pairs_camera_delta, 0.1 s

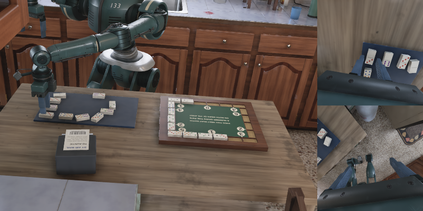R -544 -321 1653, -7 86 50, -88 -29 38, 110. L -425 7 1430, -7 86 50, 8 -50 86, 35. Base. Camera 1647, 7 -86 -50

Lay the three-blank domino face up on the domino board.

R: position x=+0 y=+0 z=+0 | L: position x=+1 y=+7 z=+5 rotation rx=-0.6 ry=+0.8 rz=+0.5
